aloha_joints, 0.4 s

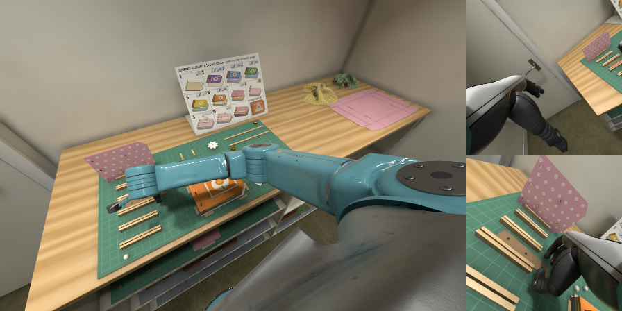R joints 62 12 -75 91 18 -92 82, 530 -21 18, 0 0 -100, 98 -20 0, 14, tips 18 26 106, 17 68 107, 6 43 75. L joints 25 83 33 123 91 -104 30, 361 417 363, 0 0 -100, -100 0 0, 96, tips 15 12 123, 21 -106 124, 4 -106 125. Torso joints 288. Base. Head -37 47. Camera 139 -48 523, 54 -41 -73, -60 -80 0
[0.441, 1.449, 0.572, 2.145, 1.595, -1.821, 0.523, 1.00, 0.015, 0.012, 0.123, 0.021, -0.106, 0.124, 0.004, -0.106, 0.125, 1.091, 0.202, -1.301, 1.593, 0.321, -1.603, 1.425, 0.15, 0.018, 0.026, 0.106, 0.017, 0.068, 0.107, 0.006, 0.043, 0.075, 0.288, 0.000, 0.000, 0.000, -0.644, 0.821]

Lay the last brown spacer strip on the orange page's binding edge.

[0.441, 1.450, 0.571, 2.144, 1.595, -1.819, 0.523, 1.00, 0.015, 0.012, 0.123, 0.021, -0.106, 0.124, 0.004, -0.106, 0.125, 1.067, 0.202, -1.313, 1.566, 0.297, -1.567, 1.431, 0.15, 0.018, 0.026, 0.106, 0.017, 0.068, 0.107, 0.006, 0.044, 0.074, 0.288, 0.000, 0.000, 0.000, -0.644, 0.821]
